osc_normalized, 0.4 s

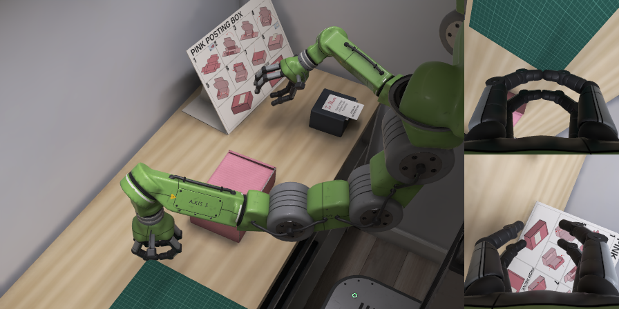R 584 -222 146, 59 39 -71, 59 39 70, 56, tips 18 -36 147, 18 36 147, -18 36 147, -18 -36 146. L 535 401 140, -3 -2 -100, 84 54 -4, 0, tips 18 8 131, 18 -5 130, -18 -6 131, -18 7 130. Base. Camera 13 943 1287, 34 -58 -74, -86 -51 0

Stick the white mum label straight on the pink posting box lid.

[0.008, -0.006, -0.006, 0.000, 0.000, 0.000, 0.12, 0.000, 0.000, 0.000, 0.000, 0.000, 0.000, 0.000, 0.000, 0.000, 0.000, 0.000, 0.000, 0.007, -0.004, -0.002, 0.000, 0.000, 0.000, 1.00, 0.000, 0.000, 0.000, 0.000, 0.000, 0.000, 0.000, -0.006, -0.001, 0.000, 0.007, 0.000, -0.102, 0.062, -0.090]
